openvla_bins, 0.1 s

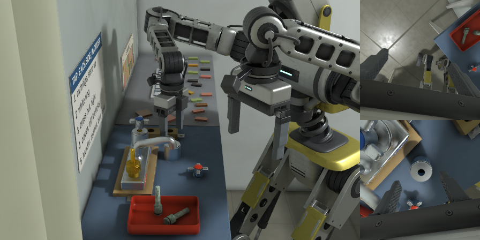R -25 29 1397, -1 90 43, 54 -36 76, 71. L 138 35 875, 0 90 44, -56 -36 75, 110. Base. Camera 728, 0 -90 -43

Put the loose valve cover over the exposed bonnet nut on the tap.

128 131 130 129 96 112 165 128 128 128 128 128 128 255 128 128 128
